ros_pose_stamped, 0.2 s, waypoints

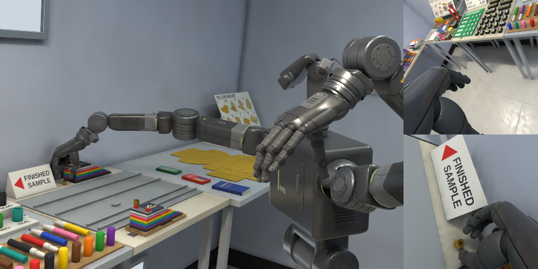R 670 -556 36, 0 -10 -99, 100 -5 0, 25, tips 15 27 125, 24 67 126, 6 67 126, -10 41 66, -21 39 59. L 382 493 354, 0 0 -100, -100 0 0, 96, tips 15 12 123, 21 -106 124, 4 -106 125, -13 -107 122, -28 -104 102. Base. Camera 788 1195 556, -32 -93 -19, -95 31 10
right_pose: {position: {x: 0.6697, y: -0.5558, z: 0.0360}, orientation: {x: 0.723, y: 0.689, z: -0.037, w: 0.036}}
right_gripper: {position: 0.0253}
right_thumb: {thumb_x: 0.0145, thumb_y: 0.0268, thumb_z: 0.1247}
right_index: {index_x: 0.0239, index_y: 0.0668, index_z: 0.1259}
right_middle: {middle_x: 0.0064, middle_y: 0.0673, middle_z: 0.1257}
right_ring: {ring_x: -0.0098, ring_y: 0.0408, ring_z: 0.0656}
right_little: {little_x: -0.0210, little_y: 0.0390, little_z: 0.0594}
left_pose: {position: {x: 0.3819, y: 0.4933, z: 0.3542}, orientation: {x: 0.707, y: -0.707, z: 0.000, w: 0.001}}
left_gripper: {position: 0.0960}
left_thumb: {thumb_x: 0.0150, thumb_y: 0.0120, thumb_z: 0.1231}
left_index: {index_x: 0.0211, index_y: -0.1056, index_z: 0.1242}
left_middle: {middle_x: 0.0040, middle_y: -0.1062, middle_z: 0.1253}
left_ring: {ring_x: -0.0126, ring_y: -0.1069, ring_z: 0.1215}
left_little: {little_x: -0.0282, little_y: -0.1044, little_z: 0.1022}
base: {forward: 0.0000, left: 0.0000, turn_left: 0.000}

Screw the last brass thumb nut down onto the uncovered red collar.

right_pose: {position: {x: 0.6703, y: -0.5539, z: 0.0360}, orientation: {x: 0.725, y: 0.687, z: -0.036, w: 0.036}}
right_thumb: {thumb_x: 0.0147, thumb_y: 0.0270, thumb_z: 0.1248}
right_index: {index_x: 0.0239, index_y: 0.0669, index_z: 0.1259}
right_middle: {middle_x: 0.0064, middle_y: 0.0668, middle_z: 0.1257}
right_little: {little_x: -0.0215, little_y: 0.0391, little_z: 0.0590}
left_pose: {position: {x: 0.3818, y: 0.4933, z: 0.3546}, orientation: {x: 0.707, y: -0.707, z: 0.000, w: 0.001}}
base: {forward: 0.0000, left: 0.0004, turn_left: 0.000}
